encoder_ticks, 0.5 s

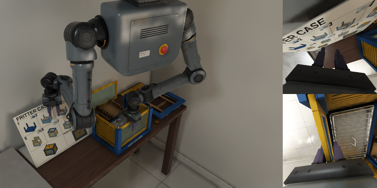R joints -11 28 -64 103 -5 -72 147, 116 -71 130, 0 0 -100, 97 26 0, 26. L joints -17 8 -5 112 52 -97 115, 310 310 249, 0 0 -100, -34 -94 0, 32. Torso joints 775. Base. Camera -856 624 1195, 65 -50 -57, -57 -82 7
1919,2369,1317,3214,1993,1227,3721,26,1856,2134,1993,3323,2636,941,3361,32,775,0,0,2048

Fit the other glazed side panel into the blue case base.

1873,2390,1366,3360,1984,1117,3697,26,1856,2134,1993,3323,2636,941,3361,32,775,0,0,2048
